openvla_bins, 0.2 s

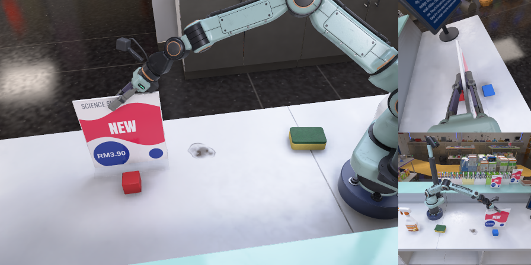R -198 -71 841, -75 55 36, -12 -65 75, 6. Camera 721, -5 -75 -66

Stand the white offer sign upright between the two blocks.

128 135 134 128 127 128 0
